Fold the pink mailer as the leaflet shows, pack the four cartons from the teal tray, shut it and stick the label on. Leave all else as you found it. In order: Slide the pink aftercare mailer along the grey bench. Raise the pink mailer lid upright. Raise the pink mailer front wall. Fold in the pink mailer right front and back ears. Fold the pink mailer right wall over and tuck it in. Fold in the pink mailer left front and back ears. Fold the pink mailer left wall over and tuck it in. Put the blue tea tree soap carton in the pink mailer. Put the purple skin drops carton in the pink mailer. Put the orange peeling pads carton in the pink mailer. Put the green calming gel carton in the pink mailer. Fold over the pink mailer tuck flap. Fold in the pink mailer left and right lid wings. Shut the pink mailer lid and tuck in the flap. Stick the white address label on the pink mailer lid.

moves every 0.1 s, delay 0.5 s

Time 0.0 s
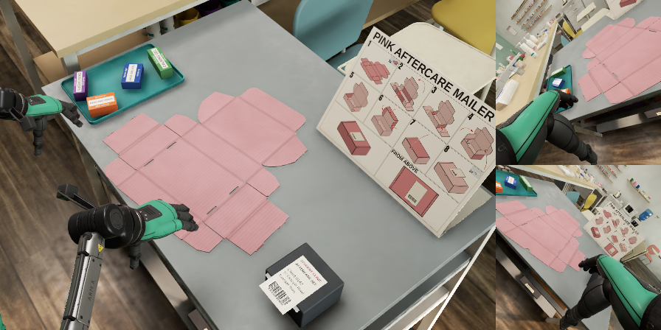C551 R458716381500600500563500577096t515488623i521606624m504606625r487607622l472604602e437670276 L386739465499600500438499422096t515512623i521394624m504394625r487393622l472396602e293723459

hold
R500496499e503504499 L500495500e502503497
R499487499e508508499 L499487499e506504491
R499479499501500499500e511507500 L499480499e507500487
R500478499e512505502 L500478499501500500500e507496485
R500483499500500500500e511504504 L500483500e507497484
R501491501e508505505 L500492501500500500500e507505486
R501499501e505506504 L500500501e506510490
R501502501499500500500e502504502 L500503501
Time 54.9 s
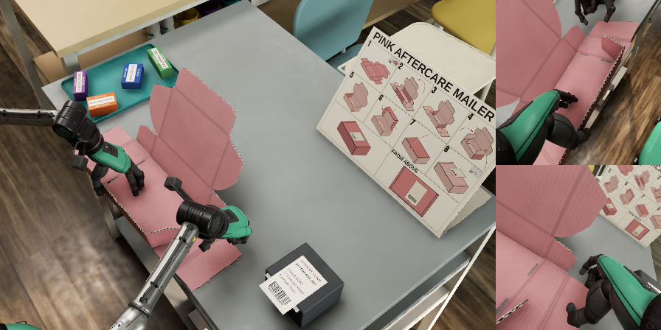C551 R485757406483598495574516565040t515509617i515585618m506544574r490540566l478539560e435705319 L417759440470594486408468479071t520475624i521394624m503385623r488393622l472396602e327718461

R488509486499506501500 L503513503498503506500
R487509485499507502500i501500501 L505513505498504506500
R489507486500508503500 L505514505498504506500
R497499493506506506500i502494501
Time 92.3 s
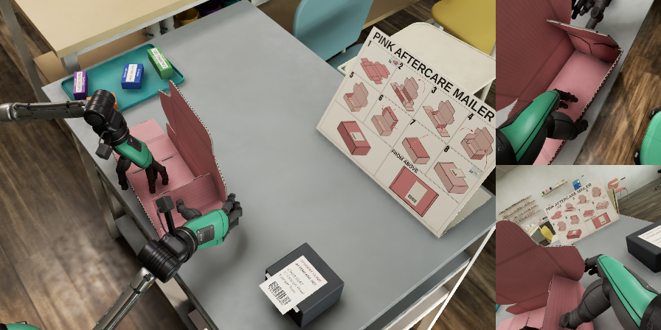C551 R476740419485549586599505514096t517491623i521603625m504603625r487603622l472600604e403747319 L427758444463592485408461490065t522459624i521394624m496365614r488394622l472396602e340713456

R499506508497502494500t496503500e496502501
R499505507t495502500i502495501
Rt495502500i502495502
R502502502500500500500t495502500 L502502502500500500500
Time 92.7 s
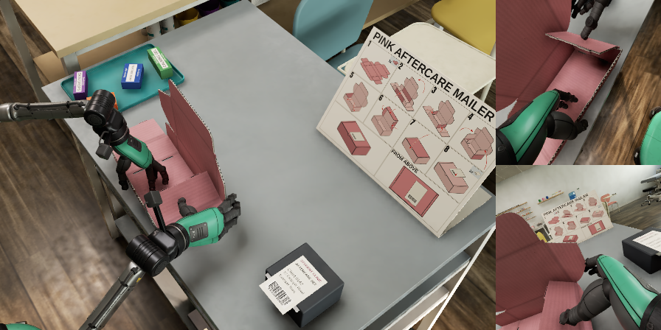C551 R476742421499553584600494505095t518494624i520604625m504603625r487603622l472601604e399750321 L427758444463592485408461490063t522457624i521394624m495364614r488394622l472396602e340713456

Rt494502500
Ri502496501
Ri501499500 Lt500497499
hold
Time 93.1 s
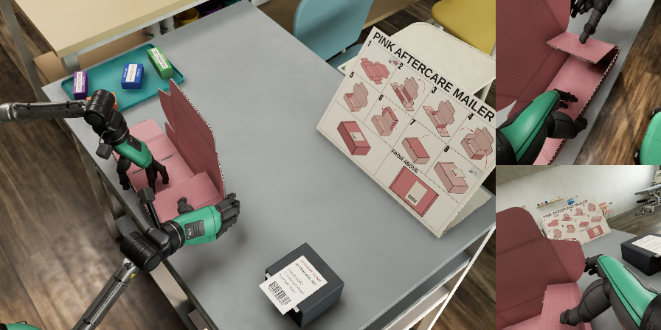C551 R476742422503555584599490503093t518494624i520602625m504603625r487603622l472601604e398750321 L427758444463592485408461490062t522456623i521394624m494364613r488394622l472396602e340713456

Ri500501500 Lm500501500
Ri500501500 Lt500499500m500501501
Ri500501500
Lm500500501
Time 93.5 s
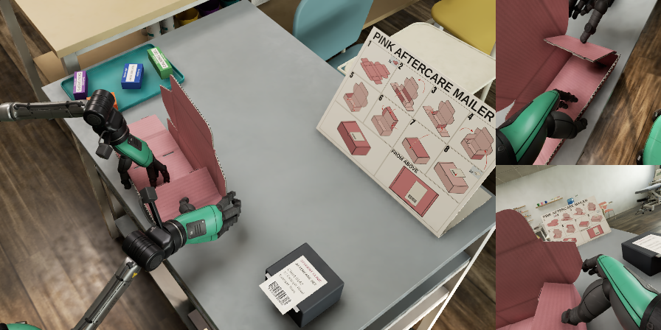C551 R477742422503555584600491503089t515497624i522599626m504603625r487603622l472601604e398750322 L428758445464592486408463489062t522455623i521394624m496364614r488394622l472396602e339714457

hold
Ri499500500
hold
Rt497499500i500501500
hold
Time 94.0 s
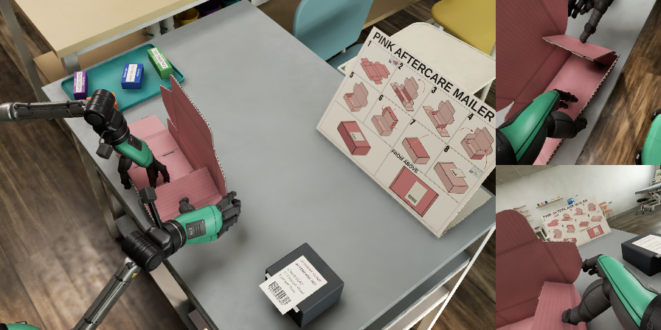C551 R477742422503555584600491503090t515497624i522601626m504603625r487603622l472601604e398750321 L428758445464592486408462490061t522455623i521394624m495363614r488394622l472396602e339713457

hold
R496505499499508500500t499506501i500502499m500495500r500497500l500496502e491504501 L500506500
R491508497499517500500t499511500m500490500r500491500l500492504e482508504 L500510500
R489509497500520500500t499511500m500487500r500489500l500490504e473511512 L499510500
R492509498500519499500t499509500m500487501r500489500l500489503e471510518
R498505498498509498500t498510500m500488501r500489500l500489501e485505508 Lt500498500m502500501
R502500497496497496500t498505500m499488500r500489500l500494500 Lt500497499
R504500495492485491500t497503500m499495500r500490500l500496500
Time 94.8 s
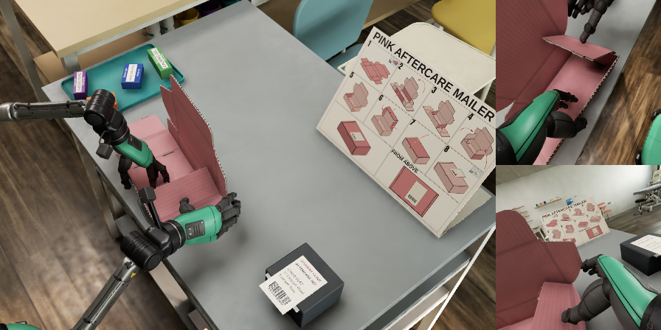C551 R476742422506555583600491499088t515498625i521601626m504601625r487602622l472599605e397751322 L428758444464592486408463490061t522455623i521394624m495364615r488394622l472396602e339713457

R501503497488476486500t498502500m500495500r500495500l500497500
R497504502487471483500t499505499i500501500m500498499r500506500l500506500
R495504508486468483500t501522495i500490502m500493498r500507500l500506500
R495505510486467483500t502536487i499479502m500488496r500503500l500503500
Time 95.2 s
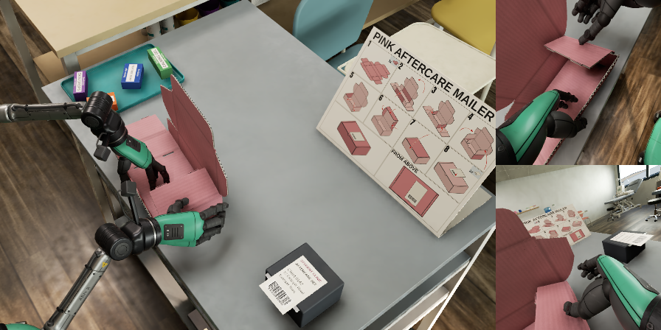C551 R473743420525555580597489477065t518512625i521599626m505585626r487587622l472585609e388754325 L428758444466593486407465489061t522454623i521394624m494363614r488394622l472396602e339714457

R495504510486468483500t504535485i499476500m501488497r500498500l500497500
R495503510486468483500t503520491i500481498m500493499r500494500l500494500
R496502509487469483500t497465511i501498498m500510503r500493500l500494500
R496501506492472481500i502501497
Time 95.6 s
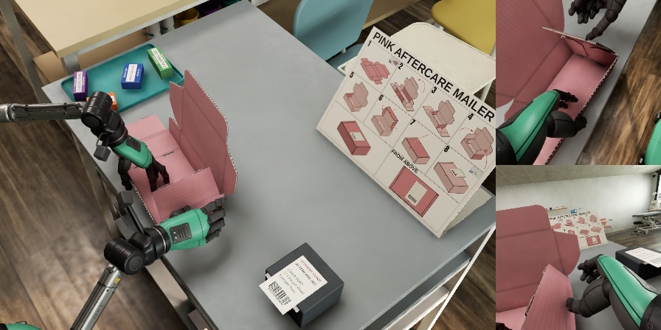C551 R471744419509565575593468516050t516522624i521599626m504576625r487583622l472585609e405746307 L428758444466593487407465489059t522453623i521394624m495364615r488394622l472396602e338714457

R494500504498473480500
R492504503500473480500t499477504i500501500
R491506504501473479500t500477503
R491508504501473479500t500474503
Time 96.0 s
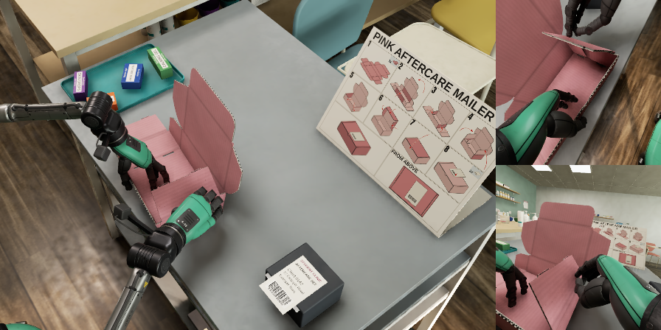C551 R468746422495579561564456563000t519557611i520574627m504565622r487580622l472581609e424726300 L428758444466593487407465489059t522453623i521394624m495364615r488394622l472396602e338714457

R492510502501475480500t501473502
R494512501500477482500t502471502i500499500
R495514500500477483500t503470502
R495516500500477483500t504469501
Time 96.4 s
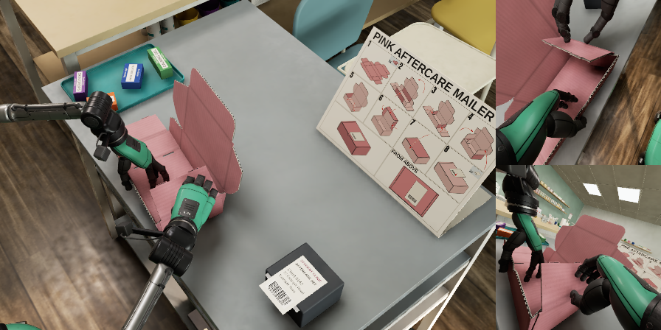C551 R466744423498583556519445581030t515532622i521577625m504576625r487577622l472579609e426723303 L428758444466593487407465489059t522453623i521394624m495364615r488394622l472396602e338714457

R496518500500478483500t505468501 Lm501501501
R498520501500483483500t506468500
R501522502502492485500t507468500
R504524502503498486500t507467499
